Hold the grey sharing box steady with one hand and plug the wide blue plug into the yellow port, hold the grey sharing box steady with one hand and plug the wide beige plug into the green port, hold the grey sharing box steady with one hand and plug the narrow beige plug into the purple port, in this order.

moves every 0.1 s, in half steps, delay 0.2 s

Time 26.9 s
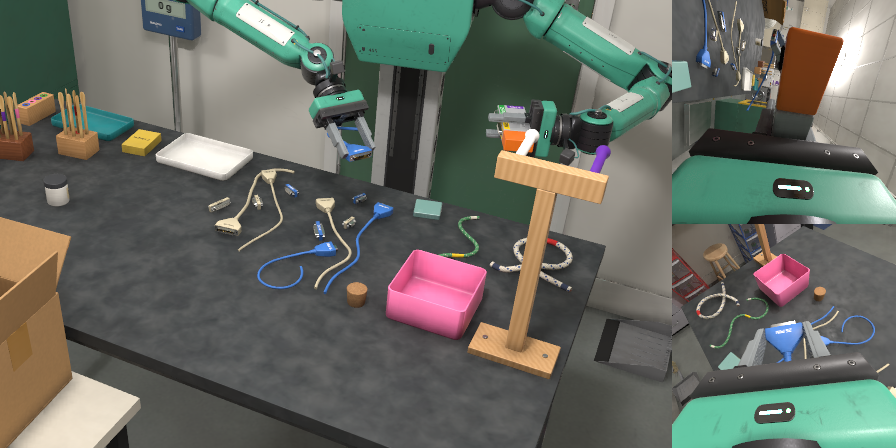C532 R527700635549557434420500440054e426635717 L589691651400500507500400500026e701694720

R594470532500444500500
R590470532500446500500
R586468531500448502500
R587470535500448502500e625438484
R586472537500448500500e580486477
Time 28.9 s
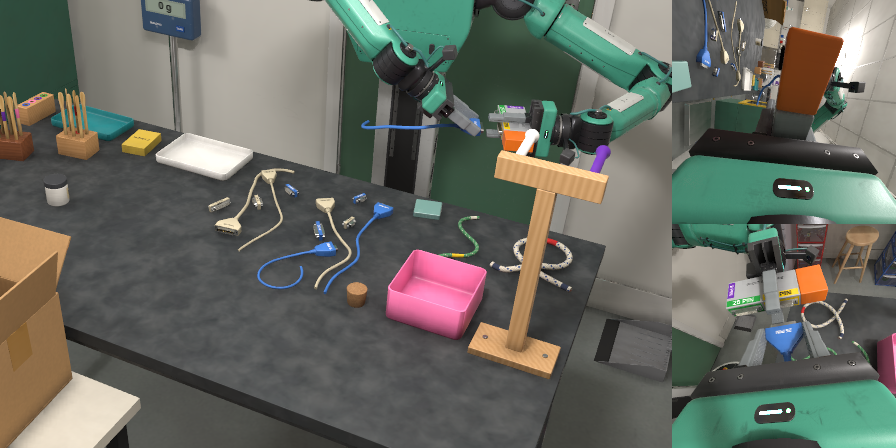C532 R582691648581558493492500400054e481605702 L589691651400500507500400500026e701694720

hold
hold
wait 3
R512498502
R524496501502500498500
R527496499
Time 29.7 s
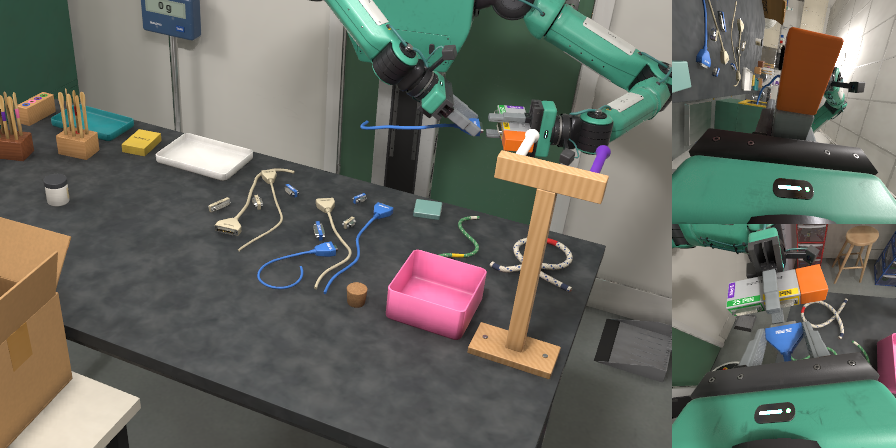C532 R583691648581558494492500400054e481605702 L589691651400500507500400500026e701694720

R523496498502498500500
R516498501
R510498502
hold
hold
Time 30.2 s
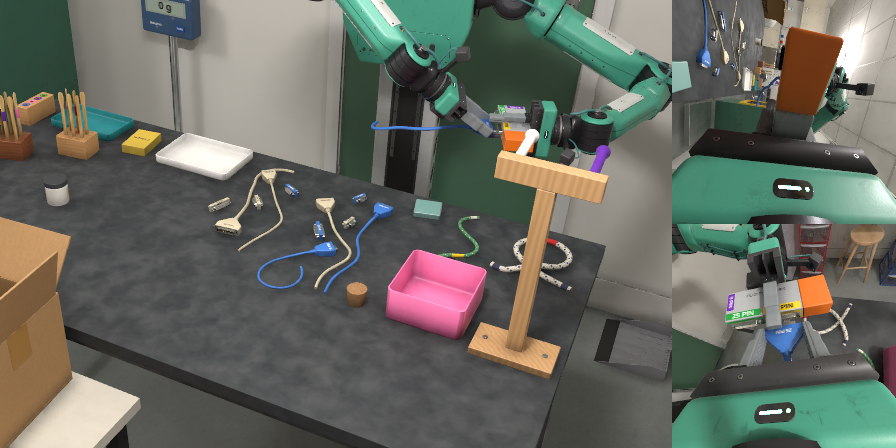C532 R589691647581558495493502400054e486606701 L589691651400500507500400500026e701694720

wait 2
R502498502
R502498500
R500496498
R500494498
R500492502
